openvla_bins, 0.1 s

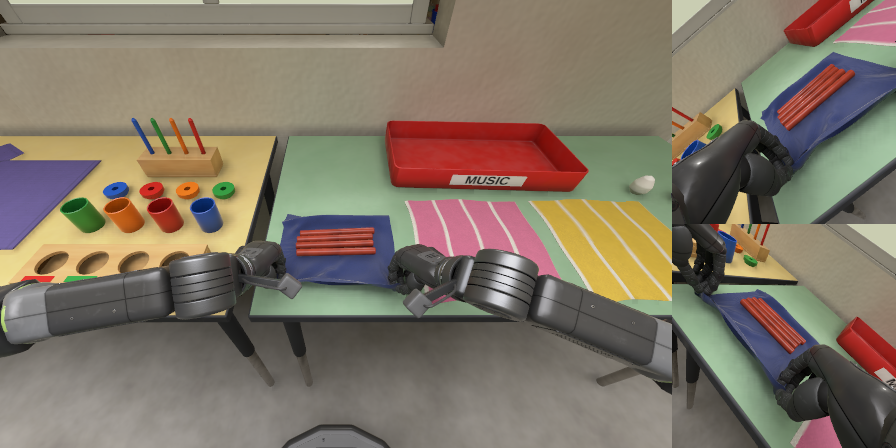R 124 124 539, -13 64 76, -36 -74 56, 0, tips 15 45 122, 21 56 125, 4 55 124, -13 52 122, -27 54 109. L -119 114 552, 8 62 78, -13 78 -61, 0, tips 15 -44 122, 21 -56 125, 4 -54 124, -13 -51 122, -27 -54 109. Base. Head 0 40. Camera 512, 0 -68 -74

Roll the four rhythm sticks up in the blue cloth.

128 130 129 128 128 128 0 128 128 128 128 128 128 128 128 128 128 128 128 128 128 128 128 130 129 127 128 129 0 128 128 128 128 128 128 128 128 128 128 128 128 128 128 128 128 128 128 128 128
